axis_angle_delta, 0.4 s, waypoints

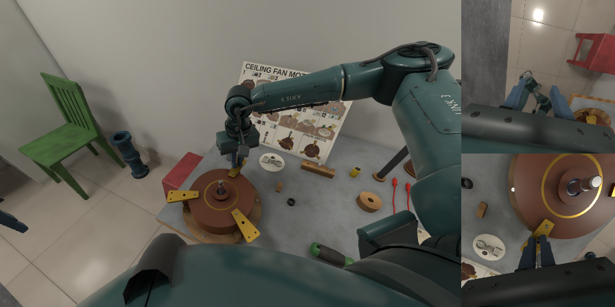R 440 -157 95, -1 1 -100, -1 100 1, 10. L 331 328 182, 0 0 -100, 70 -71 1, 46. Base. Head -18 46. Camera 106 -26 506, 66 -22 -72, -32 -95 0

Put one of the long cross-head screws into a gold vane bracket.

right position: 0.0 0.0 -0.8; gripper: 0.0
left position: 0.0 0.0 0.0
base: 0.0 0.0 0.0
